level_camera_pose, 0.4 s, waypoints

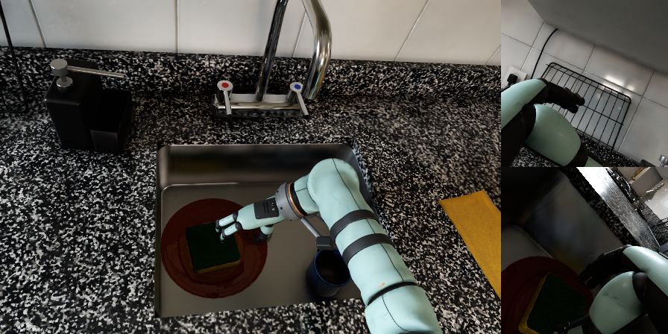R 77 624 305, -16 99 -1, -98 -16 -10, 56, tips 13 5 105, 18 73 105, 3 73 105. L -407 359 189, 60 13 79, 73 34 -60, 81, tips 13 10 103, 18 -89 104, 3 -89 105. Camera 737, 12 79 60, 99 -15 0
R519656326484599499402484490056t500500500i500500500m500500500 L398590297560513579573534440081t500500500i500500500m500500500

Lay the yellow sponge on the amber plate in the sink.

R519630313489594533401491491056
